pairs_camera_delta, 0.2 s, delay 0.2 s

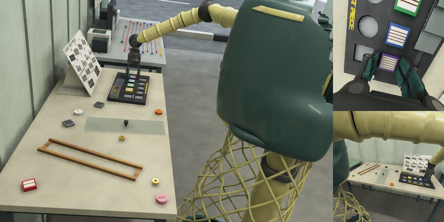R -222 -237 2021, -13 87 47, -99 -12 -5, 52. Base. Camera 835, 13 -87 -48

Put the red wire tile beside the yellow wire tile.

position x=+5 y=-30 z=-17 rotation rx=+0.1 ry=+0.0 rz=+0.0 | base forward=+0 left=+0 turn_left=+0.0
